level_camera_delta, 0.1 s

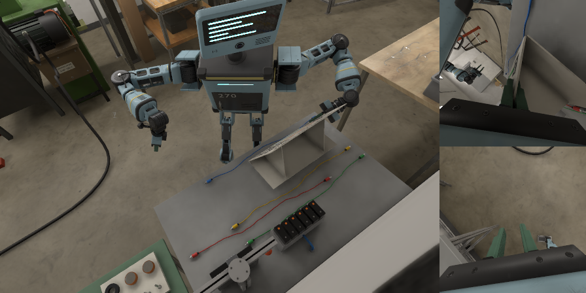R -436 1008 744, -34 94 -2, -5 0 100, 30. L 378 1001 837, -85 48 -23, 48 50 -72, 3. Base. Camera 1119, -8 81 58, 99 10 0

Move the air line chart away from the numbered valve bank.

R500500500 L500499500498500501498 B502504500
